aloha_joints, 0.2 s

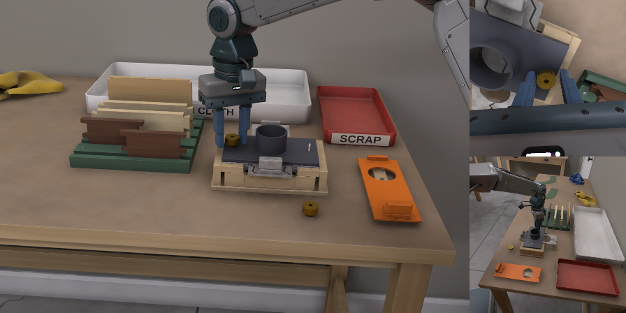R joints 3 45 34 77 -26 66 29, 639 174 75, 0 0 -100, -8 100 0, 34. Torso joints 434. Camera -187 422 496, 84 -26 -47, -28 -96 2
[0.054, 0.782, 0.589, 1.345, -0.448, 1.143, 0.503, 0.31, 0.434]

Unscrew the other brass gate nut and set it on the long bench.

[-0.012, 0.749, 0.464, 1.353, -0.347, 1.108, 0.953, 0.31, 0.434]
